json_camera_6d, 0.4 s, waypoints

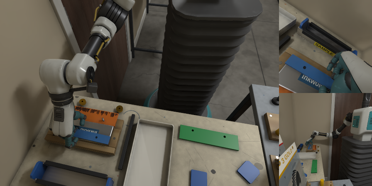R -199 133 592, 16 50 85, -21 86 -46, 24, tips 17 20 106, 16 74 108, 6 44 73, -10 40 63, -22 39 58. Base. Camera 610, -2 -57 -82
{"arm": {"position": [-0.199, 0.133, 0.592], "rotation": [0.964, 0.106, -0.243, -0.211, 0.862, -0.461], "gripper": 0.024, "thumb": [0.017, 0.020, 0.106], "index": [0.016, 0.074, 0.108], "middle": [0.006, 0.044, 0.073], "ring": [-0.010, 0.040, 0.063], "little": [-0.022, 0.039, 0.058]}, "base": [0.000, 0.000, 0.000]}

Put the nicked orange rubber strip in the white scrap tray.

{"arm": {"position": [-0.183, 0.044, 0.612], "rotation": [0.981, 0.147, -0.128, -0.194, 0.805, -0.560], "gripper": 0.024, "thumb": [0.017, 0.020, 0.106], "index": [0.016, 0.074, 0.108], "middle": [0.006, 0.044, 0.074], "ring": [-0.010, 0.040, 0.066], "little": [-0.021, 0.039, 0.059]}, "base": [0.000, 0.000, 0.000]}
